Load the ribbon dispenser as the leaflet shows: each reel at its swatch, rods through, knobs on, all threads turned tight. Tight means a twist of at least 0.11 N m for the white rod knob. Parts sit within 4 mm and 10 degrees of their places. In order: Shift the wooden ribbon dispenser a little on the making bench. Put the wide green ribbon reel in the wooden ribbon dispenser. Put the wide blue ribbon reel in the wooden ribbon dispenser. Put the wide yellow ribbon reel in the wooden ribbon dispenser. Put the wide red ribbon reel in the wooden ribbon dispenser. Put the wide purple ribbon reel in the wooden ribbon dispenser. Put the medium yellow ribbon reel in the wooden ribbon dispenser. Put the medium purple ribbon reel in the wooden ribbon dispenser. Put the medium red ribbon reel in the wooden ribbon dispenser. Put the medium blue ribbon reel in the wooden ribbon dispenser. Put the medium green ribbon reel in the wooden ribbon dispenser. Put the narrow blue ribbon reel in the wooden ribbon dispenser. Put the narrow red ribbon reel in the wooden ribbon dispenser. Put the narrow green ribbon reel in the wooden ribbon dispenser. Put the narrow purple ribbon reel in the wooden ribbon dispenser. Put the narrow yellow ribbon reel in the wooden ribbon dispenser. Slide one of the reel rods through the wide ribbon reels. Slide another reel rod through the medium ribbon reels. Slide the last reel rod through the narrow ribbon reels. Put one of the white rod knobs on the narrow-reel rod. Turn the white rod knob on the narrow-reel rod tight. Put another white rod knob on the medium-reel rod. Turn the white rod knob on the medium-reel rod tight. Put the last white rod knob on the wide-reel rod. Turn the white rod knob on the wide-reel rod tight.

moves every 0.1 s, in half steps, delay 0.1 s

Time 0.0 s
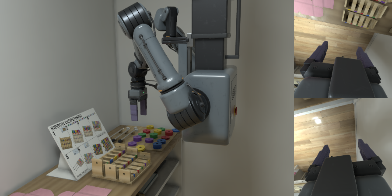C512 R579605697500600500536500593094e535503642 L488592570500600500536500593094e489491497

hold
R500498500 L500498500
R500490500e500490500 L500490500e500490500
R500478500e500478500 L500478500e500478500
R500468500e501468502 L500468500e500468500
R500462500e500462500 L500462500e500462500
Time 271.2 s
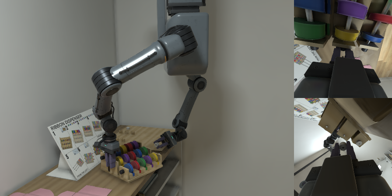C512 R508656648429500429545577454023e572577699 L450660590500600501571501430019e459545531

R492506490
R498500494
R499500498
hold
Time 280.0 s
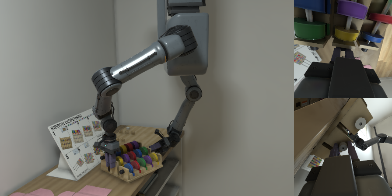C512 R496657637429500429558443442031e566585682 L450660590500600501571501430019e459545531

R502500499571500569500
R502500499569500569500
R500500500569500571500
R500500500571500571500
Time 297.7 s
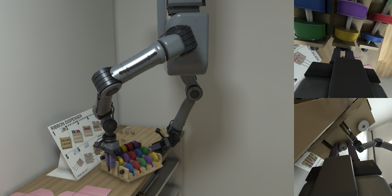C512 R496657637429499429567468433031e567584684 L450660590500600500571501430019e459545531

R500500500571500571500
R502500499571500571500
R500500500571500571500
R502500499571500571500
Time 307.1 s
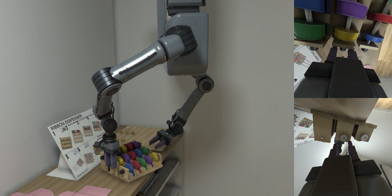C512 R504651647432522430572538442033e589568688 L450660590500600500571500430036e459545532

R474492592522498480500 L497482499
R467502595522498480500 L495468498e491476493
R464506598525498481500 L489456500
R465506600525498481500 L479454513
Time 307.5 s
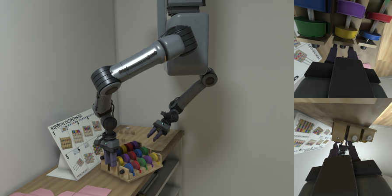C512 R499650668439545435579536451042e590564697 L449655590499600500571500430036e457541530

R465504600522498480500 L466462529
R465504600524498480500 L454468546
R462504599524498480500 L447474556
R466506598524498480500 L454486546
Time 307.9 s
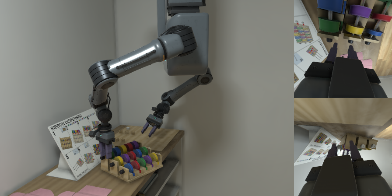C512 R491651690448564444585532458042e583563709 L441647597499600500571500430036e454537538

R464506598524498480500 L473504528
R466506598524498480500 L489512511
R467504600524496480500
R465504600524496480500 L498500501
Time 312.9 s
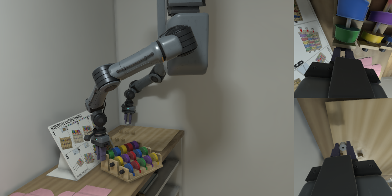C512 R461657775486599491597512478024e521565733 L436656604500600500571500429019e456543547

R532490401477494529500
R532492401478494530500
R532492403478494530500e594518467
R532492403477494529500e597500479
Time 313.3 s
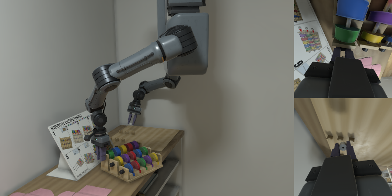C512 R467655753466591475593529479024e543572725 L436656603500600500571500429019e456543547

R532492401477494529500e592494478
R530494398478494530500e579504462
R531492399478494530500
R532492401478494530500
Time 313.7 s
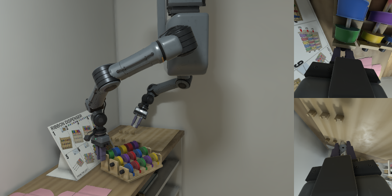C512 R474654732450576459587545477024e561573717 L436656604500600500571500429019e456543547

R530492402478494530500e553504455
R530492402480494530500e548498459
R531492404480494530500
R530494402479494528500
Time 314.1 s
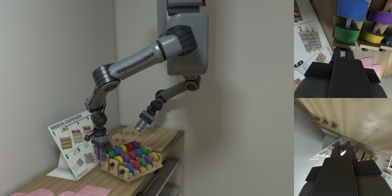C512 R481652711437556446576559473024e571574706 L436656604500600500571500429019e456543547

R530494402479494528500e526504464
R530492402480494530500e523498478
R531492406479494528500
R531492404479494528500
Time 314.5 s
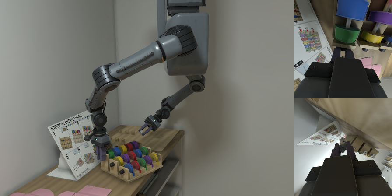C512 R488650689430532436563569466024e576575699 L436656604500600500570500429019e456543547

R528494403480494530500e499504492
R529494405479494528500e490506502
R526500414482494525500
R516508422485496521500e464520506
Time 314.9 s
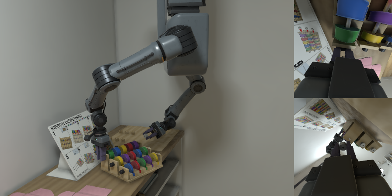C512 R494649669429507430549575457024e573577698 L436656604500600500570500429019e456543547

R500518446490496513500e461514511
R488524470
R487516484
R492506490
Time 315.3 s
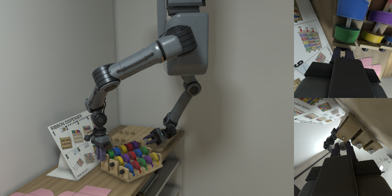C512 R492653660430499429546576454024e566580699 L436656604500600500570500429019e456543547

R496502495
hold
R497500499
hold
hold
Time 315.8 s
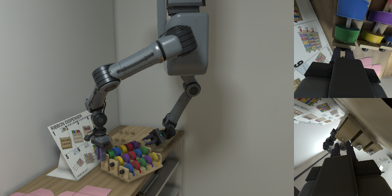C512 R492653659430500429546576454024e566581698 L436656604500600500570500429019e456543547

hold
R491500493
R483500485
R477500479
R478500477
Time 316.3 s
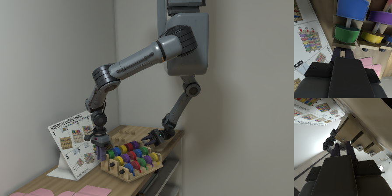C512 R489653657430500429546576454024e565582696 L436656604500600500570500429019e456543547

R481500480
R486500486
R489500489
R493500492
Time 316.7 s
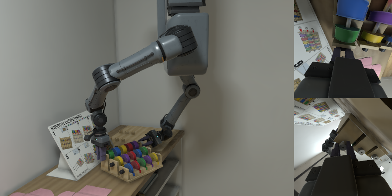C512 R485653653430500429546576454024e565583694 L436656604500600500571500429019e456543547

R495500493
R496500495
R497500497
hold
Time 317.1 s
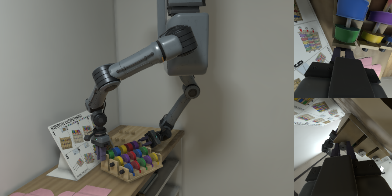C512 R484653652430500429546576454024e564583693 L436656604500600500570500429019e456543547

hold
R497500497
R493500494
R493498492
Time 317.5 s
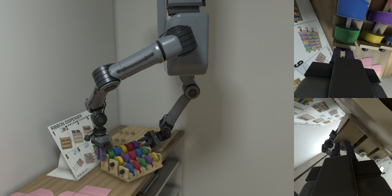C512 R483653651430500429546576454024e564583692 L436656604500600500571500429019e456543547

R493498494496500495500
R497500497472500473500
R497500497446502446500
R497500499433502434500
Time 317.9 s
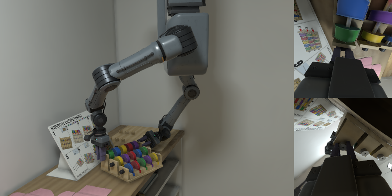C512 R483653651430500429560554441024e564584690 L436656603500600500571500429019e456543547

R499500498430500433500e494504490
R497498499431500431500e499502498
R497498499431500431510
R497500499432502432507e492506486
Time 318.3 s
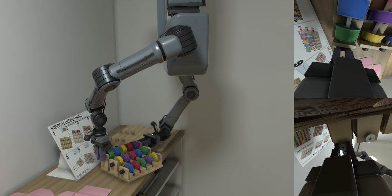C512 R483653651430500429570484431024e563585687 L436656603500600500571500429019e456543547

R497500499436500437500
R498500501458500461500
hold
hold
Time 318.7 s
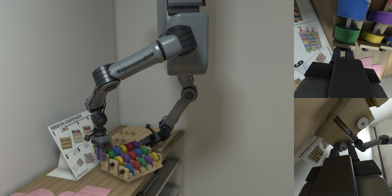C512 R482653650429500429559444442031e561586686 L436656604500600500570500429019e456543547

R500500500500500500500
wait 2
R500500500534500532500
R500500500567500566500
R502500499576500577500
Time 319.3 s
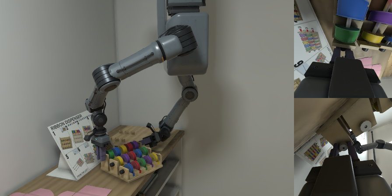C512 R482653650430500429569475432031e562585687 L436656603500600500570500429019e456543547

R500500500576500577500
R500500500578500577500
R501500502579500578500
R503500501578500577500
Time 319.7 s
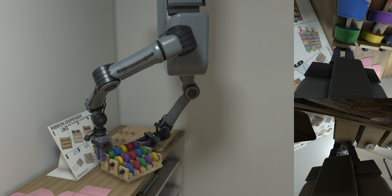C512 R482653650430500429559555441031e564583693 L436656603500600500570500429019e456543547

R500500500576500577500
R502500499576500577500
R500500500579500578469
R502500499579500578500
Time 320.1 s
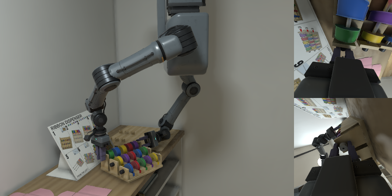C512 R483653650430500429510599490031e565580699 L436656604500600500571500429019e456543547

R500500500572500572484
R500500500546500544500
hold
hold
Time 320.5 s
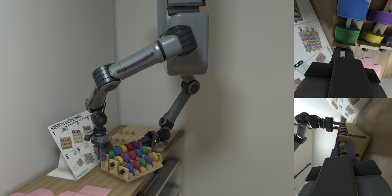C512 R483653650430500429476594524024e565579703 L436656604500600500570500429019e456543547

R500500500493502494500
R500502500467502466500
R500502500438500436500
R500500500425500425500
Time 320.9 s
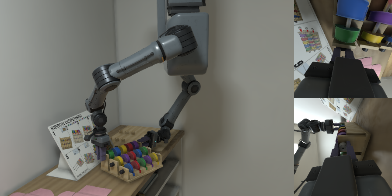C512 R483653650429500429500600500024e566580700 L436656604500600500571500429019e456543547

R500500500424500423500
R500500500422500423500
R498500501421500422500
R500500500421500422500
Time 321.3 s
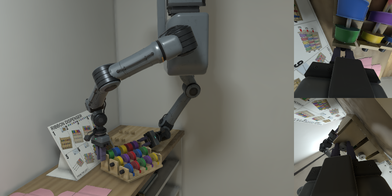C512 R483653650429500429553567447024e565583693 L436656604500600500571500429019e456543547

R500500500422500423500e492510480
R500500500422500423500
R500500500422500423510
R500500500422500423507
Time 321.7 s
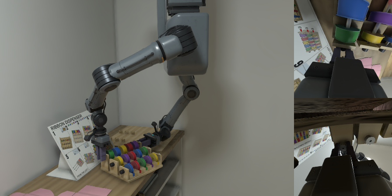C512 R483654650429500429570489430024e563585688 L436656604500600500571500429019e456543547

R500498500428500428500
R500498500454500456500
R500500500483500485500
hold
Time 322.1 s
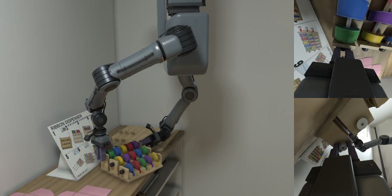C512 R483653650429500429558443442031e561586685 L436656603500600500571500429019e456543547

R500500500
hold
hold
R500500500533500534500
R500500500565500567500
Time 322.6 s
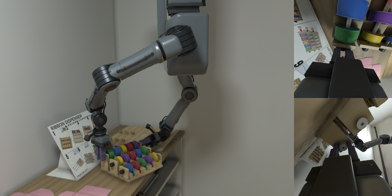C512 R483653650429500429564456437031e561586686 L436656603500600500570500429019e456543547

R501500502578500577500
R500500500578500577500
R500500500578500577500
R500500500579500578500
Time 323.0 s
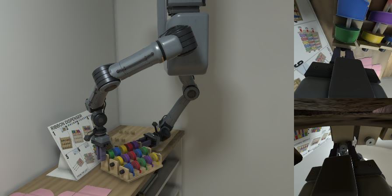C512 R482653650429500429566537434031e564584691 L436656604500600500570500429019e456543547

R502500499577500579500
R500500500576500577500
R500500500578500577500
R500500500578500577469
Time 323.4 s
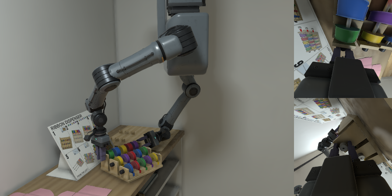C512 R483653650430500429525594476031e565581697 L436656603500600500570500429019e456543547

R500500500576500577500
R500500500572500572484
R500500500546500544500
hold
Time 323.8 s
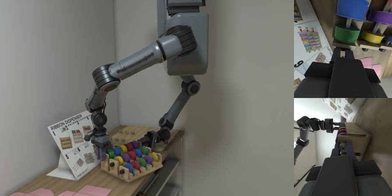C512 R483653650430500429477595523023e565579702 L436656604500600500570500429019e456543547

hold
R500500500493500494500
R500500500468500468490
R500500500439500438500
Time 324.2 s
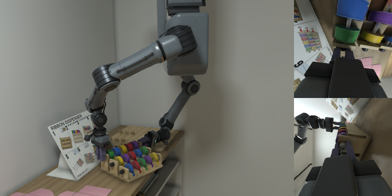C512 R483653650430500429486598514023e565580701 L436656604500600500571500429019e456543547

R500500500425500425500
R500500500421500422500e499510477
R500500500421500422500
R500500500424500423500
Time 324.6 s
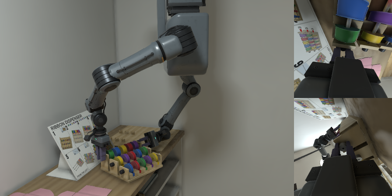C512 R483653650430500429542581458023e565582696 L436656604500600500571500429019e456543547

R500500500424500423500
R500500500421500422500
R500500500421500422500
R500500500422500423510
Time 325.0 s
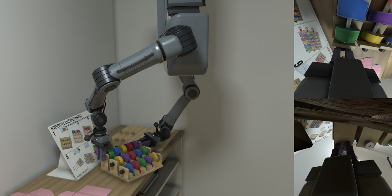C512 R483653650429500429570510430023e563585689 L436656604500600501571500429019e456543547

R502500499422500423508
R500500500428500428500
R500500500456500455500
R500500500485500484500
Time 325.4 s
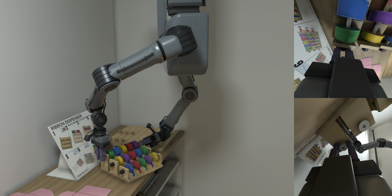C512 R483654650429500429559445441031e562587684 L436656603500600500571500429019e456543547

hold
hold
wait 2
R500500500533500534500
R500500500565500567500
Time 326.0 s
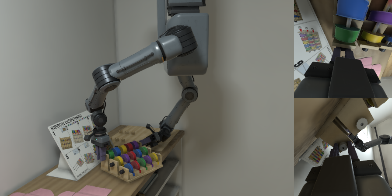C512 R483653650429500429564456437031e562586685 L436656603500600500570500429019e456543547

R501500502576500577500
R500500500578500577500
R498500501578500577500
R500500500579500578500
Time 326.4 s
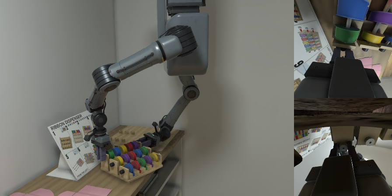C512 R483653650429500429566536434031e564584691 L436656604500600500570500429019e456543547

R500500500579500578500
R500500500576500577500e507484534
R500500500578500577500
R503500501578500577469
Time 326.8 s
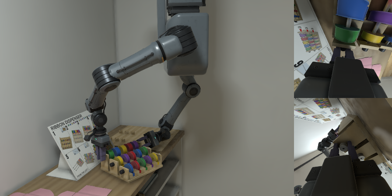C512 R482653650429500429525594476031e566581698 L436656604500600500570500429019e456543547

R502500499576500577500
R500500500572500572484
R500500500546500544500
R500500500
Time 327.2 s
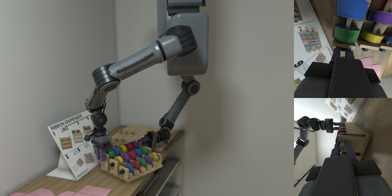C512 R483653650429500429477594523024e566579703 L436656604500600500570500429019e456543547

hold
R500500500495500493500
R500500500467500466500
R500500500438500436500
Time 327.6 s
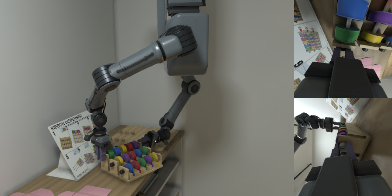C512 R483653650430500429486598514024e566579702 L436656604500600500571500429019e456543547

R500502500425500425500
R500502500422500423500
R500500500424500423500
R500500500424500423500
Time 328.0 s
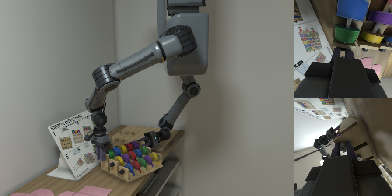C512 R483653650429500429541581459024e565582695 L436656604500600500571500429019e456543547

R500500500421500422500
R500500500421500422500
R500500500422500423500
R500500500422500423510
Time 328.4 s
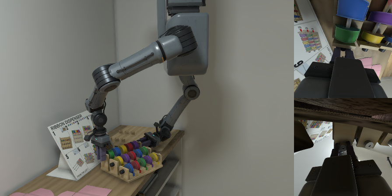C512 R483654650429500429570510430024e563585689 L436656604500600500571500429019e456543547

R500500500422500423507
R500498500428500428500
R500498500454500456500
R500500500483500485500
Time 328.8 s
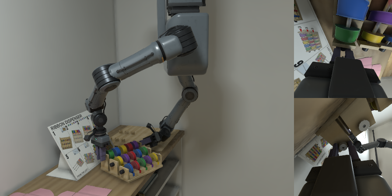C512 R483653650429500429559445441031e562587684 L436656603500600500571500429019e456543547

hold
hold
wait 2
R500500500535500533500
R500500500567500566500
